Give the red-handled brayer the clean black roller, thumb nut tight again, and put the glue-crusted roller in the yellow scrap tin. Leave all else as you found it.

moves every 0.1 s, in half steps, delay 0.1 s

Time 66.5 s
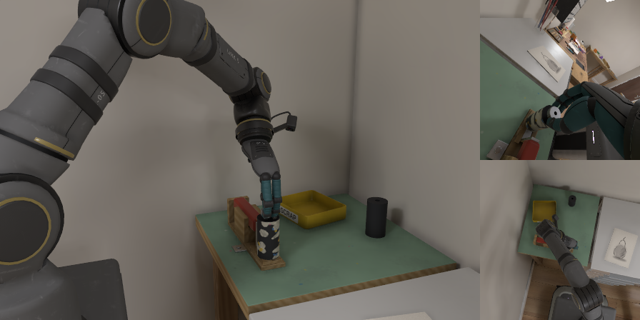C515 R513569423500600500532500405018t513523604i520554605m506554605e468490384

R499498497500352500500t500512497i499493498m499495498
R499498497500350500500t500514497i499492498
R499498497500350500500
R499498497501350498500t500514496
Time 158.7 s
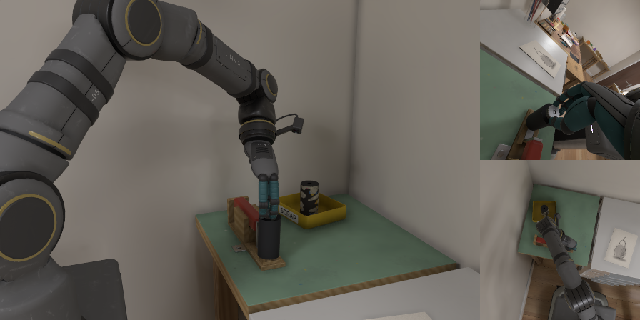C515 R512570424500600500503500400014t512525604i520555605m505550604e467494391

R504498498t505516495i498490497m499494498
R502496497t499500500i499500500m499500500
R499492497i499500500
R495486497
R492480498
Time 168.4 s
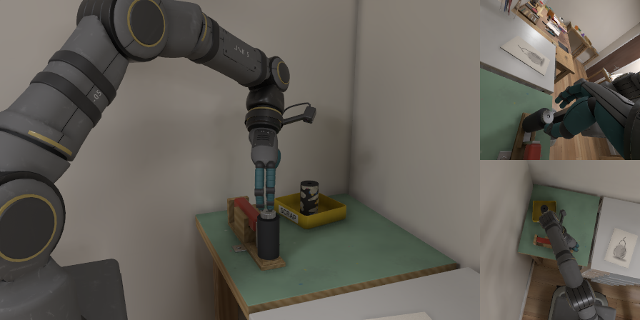C515 R513562423500600500483500401042t512512604i520567605m506567605e467493390

R466420464
R459432455
R461450456
R469464466m500501500
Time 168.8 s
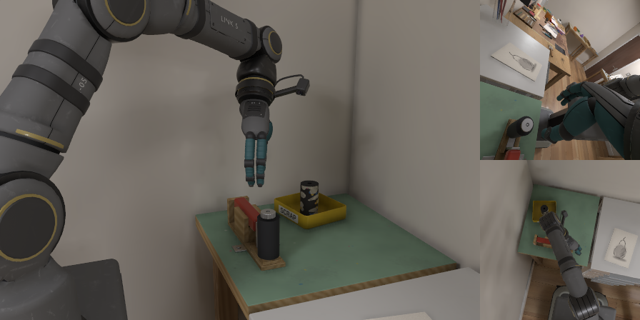C515 R508549418500600501483501401059t512504604i520576605m506575605e461486382

R480478479
hold
hold
hold
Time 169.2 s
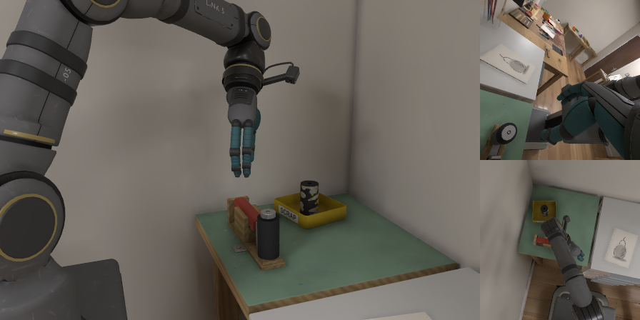C515 R504546415500600500483501401060t512503604i520576605m506575605e459484379

hold
hold
hold
hold
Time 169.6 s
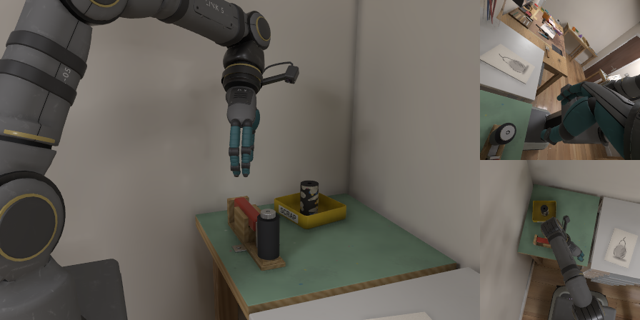C515 R504546415500600500483500401060t512503604i520576605m506575605e459484380

hold
hold
hold
hold
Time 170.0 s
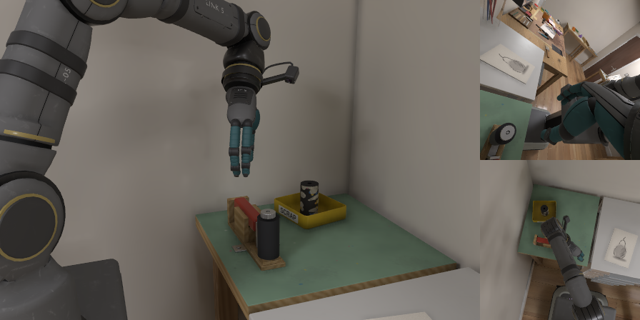C515 R504546415500600500483500401060t512503604i520576605m506575605e459484380

done
